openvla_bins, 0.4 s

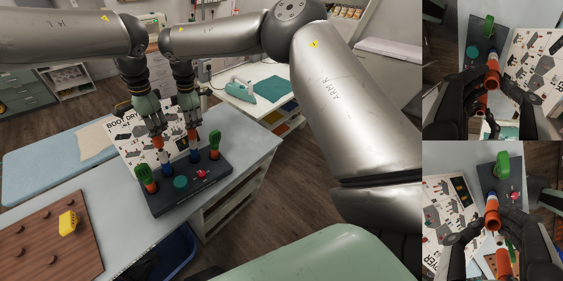R -83 -73 672, 1 69 72, 46 64 -62, 25, tips 0 -21 145, 23 17 146, 0 22 147, -23 16 146. L -201 -42 585, 0 68 73, -71 -51 48, 25, tips 0 20 145, 23 -15 146, 0 -22 147, -23 -15 146. Base. Camera 1598, 0 -68 -73

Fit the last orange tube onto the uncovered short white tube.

128 138 139 128 128 128 20 128 128 128 128 128 128 128 128 128 128 128 128 128 128 128 128 128 128 21 128 130 128 128 126 128 128 127 128 128 128 128 128 128 128
